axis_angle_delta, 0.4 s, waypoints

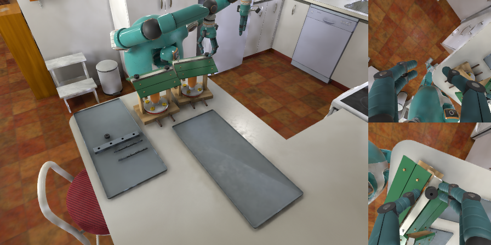R 374 129 266, 0 -1 -100, 93 36 0, 37, tips 0 -28 146, 12 26 147, -12 26 146. L 343 399 317, 0 0 -100, 65 -76 0, 50, tips 0 34 146, 12 -33 146, -12 -33 146. Base. Camera 1319 -614 874, -61 39 -69, 53 85 0

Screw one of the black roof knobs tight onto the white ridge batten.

right position: 0.1 -0.1 -0.2; rotation: 0.00 0.00 1.00 32.2; gripper: 3.7; thumb: 0.0 0.0 0.0; index: 0.0 0.0 0.0; middle: 0.0 0.1 0.0
left position: 0.0 0.0 0.0; gripper: 5.0; thumb: 0.0 0.0 0.0; index: 0.0 0.0 0.0; middle: 0.0 0.0 0.0
base: 0.0 0.0 0.0
